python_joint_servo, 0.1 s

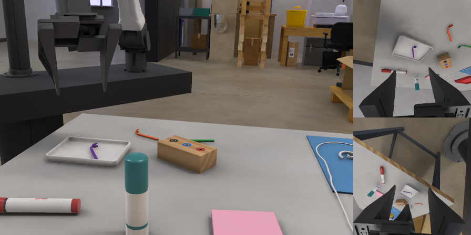R joints 30 -22 131 45 93 -36, 291 -208 150, 41 18 -90, -85 44 -29, 75. L joints 48 26 90 35 107 28, 397 -23 111, 53 -14 -83, 26 96 1, 75. Camera 974 -277 247, -74 60 -30, 62 78 2
right.servo_j([0.517, -0.392, 2.285, 0.791, 1.615, -0.635])
right.gripper.move(0.075)
left.servo_j([0.832, 0.455, 1.577, 0.603, 1.874, 0.484])
left.gripper.move(0.075)

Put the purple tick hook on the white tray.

finish()
